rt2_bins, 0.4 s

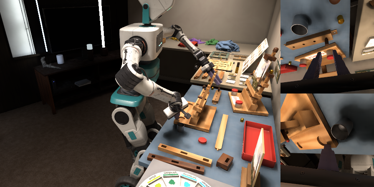R 291 -183 29, 2 65 -76, -72 -52 -46, 0. L 551 295 80, 66 -27 -70, 38 92 0, 36. Base. Camera 353 -1219 669, -24 87 -43, 97 26 -1

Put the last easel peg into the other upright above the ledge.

0 128 128 128 128 128 128 255 128 129 126 127 129 129 183 128 128 128
